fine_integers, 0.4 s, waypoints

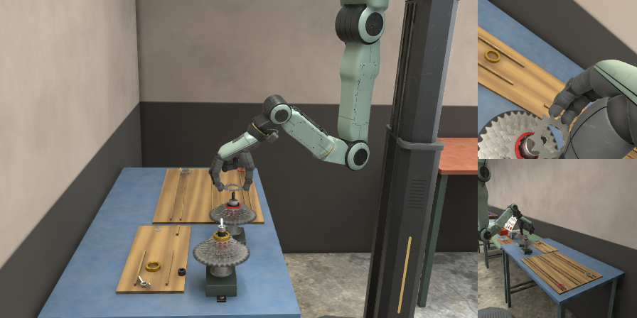R 435 187 196, 0 -1 -100, 100 6 0, 57, tips 19 15 149, 31 92 150, 8 92 150, -13 50 73. Base. Camera 297 1452 678, 9 -95 -30, -99 -10 2
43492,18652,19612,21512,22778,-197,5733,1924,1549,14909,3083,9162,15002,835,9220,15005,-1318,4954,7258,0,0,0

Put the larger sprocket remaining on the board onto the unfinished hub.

43294,19154,16714,21467,22885,-52,4314,1937,2046,14894,3090,8936,15017,837,9003,14972,-1316,4957,7249,-76,0,-1
